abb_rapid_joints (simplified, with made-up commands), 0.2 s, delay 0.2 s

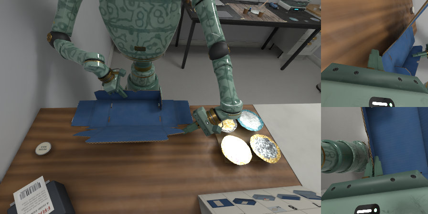R joints 28 31 -50 109 83 -93 -13, 358 -65 847, -3 46 -89, 100 7 0, 3. L joints 41 28 -28 54 113 -87 -16, 549 227 842, 15 -73 -66, -59 -60 54, 0. Torso joints 380. Base. Camera 854 72 1395, -61 7 -79, 0 100 8
T_ROB_R: MoveAbsJ [27.8,30.7,-50.2,109.5,82.8,-93.0,-13.3], v10, fine, tool0;
T_ROB_R: g_MoveTo 2.5;
T_ROB_L: MoveAbsJ [40.5,28.5,-28.2,54.3,113.1,-86.9,-15.8], v10, fine, tool0;
T_ROB_L: g_MoveTo 0.0;
Set_torso [380.0];
Set_base [0.0,0.0,0.0];

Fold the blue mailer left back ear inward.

T_ROB_R: MoveAbsJ [28.1,30.5,-50.5,109.3,83.0,-93.5,-12.7], v10, fine, tool0;
T_ROB_R: g_MoveTo 0.0;
T_ROB_L: MoveAbsJ [39.2,28.0,-32.3,60.8,107.6,-84.7,-7.5], v150, fine, tool0;
T_ROB_L: g_MoveTo 0.3;
Set_base [0.1,0.1,0.0];
